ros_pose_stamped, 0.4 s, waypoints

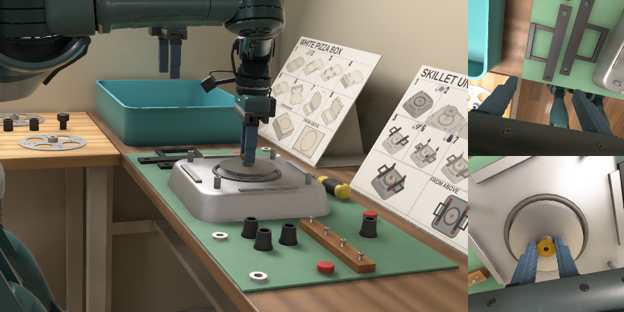R 476 -4 893, -1 0 -100, 19 98 0, 25. L 400 297 1012, 1 -1 -100, 0 -100 1, 80. Base. Camera -54 -1245 1241, 36 90 -25, 93 -36 6
right_pose: {position: {x: 0.4761, y: -0.0036, z: 0.8931}, orientation: {x: -0.095, y: -0.995, z: -0.002, w: 0.005}}
right_gripper: {position: 0.0253}
left_pose: {position: {x: 0.4003, y: 0.2969, z: 1.0123}, orientation: {x: 1.000, y: -0.001, z: 0.007, w: 0.003}}
left_gripper: {position: 0.0800}
base: {forward: 0.0000, left: 0.0000, turn_left: 0.000}

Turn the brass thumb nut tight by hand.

right_pose: {position: {x: 0.4771, y: -0.0038, z: 0.8930}, orientation: {x: -0.538, y: -0.843, z: -0.001, w: 0.003}}
right_gripper: {position: 0.0000}
left_pose: {position: {x: 0.4006, y: 0.2965, z: 1.0126}, orientation: {x: 1.000, y: -0.001, z: 0.006, w: 0.003}}
base: {forward: -0.0001, left: -0.0002, turn_left: 0.000}
